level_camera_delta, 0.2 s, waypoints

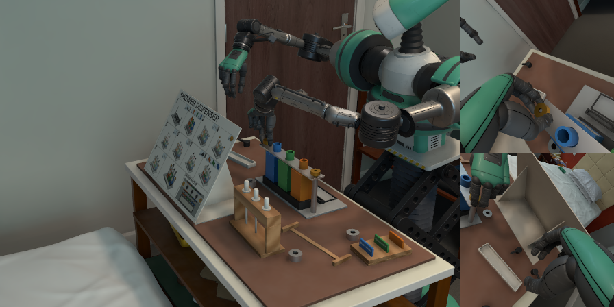R 14 572 1827, 0 100 0, -54 0 -84, 37, tips 15 21 124, 24 73 125, 6 73 125, -10 40 67, -21 39 60. L 103 663 1623, -1 100 1, 6 1 -100, 15, tips 26 -32 123, 21 -67 127, 4 -58 124, -10 -42 57, -22 -41 51. Base. Camera 1627, 0 40 92, 100 1 0

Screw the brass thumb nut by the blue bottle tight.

R501499500500500500499t500500500i500500499m500499500r499500500l499500500 L503499500499501500503t499501500i497498500m500498500r500500501l500500500 B500500500
